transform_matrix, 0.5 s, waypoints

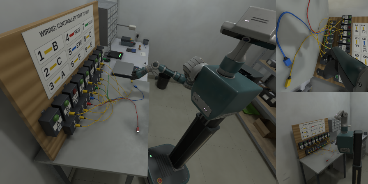R 271 -560 902, 51 -58 -64, 75 66 0, 18, tips 15 24 124, 15 70 125, 7 44 74, -10 40 66, -21 39 60. Base. Camera 610 337 1562, -32 -69 -65, -94 30 15
matrix: -0.425 0.748 0.510 0.271 0.474 0.664 -0.578 -0.560 -0.771 -0.004 -0.637 0.902; gripper: 0.018; thumb: 0.015 0.024 0.124; index: 0.015 0.070 0.125; middle: 0.007 0.044 0.074; ring: -0.010 0.040 0.066; little: -0.021 0.039 0.060
base: 0.000 0.000 0.000

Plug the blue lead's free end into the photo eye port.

matrix: -0.324 0.873 0.365 0.214 0.584 0.488 -0.648 -0.543 -0.744 0.003 -0.668 0.835; gripper: 0.017; middle: 0.006 0.043 0.074
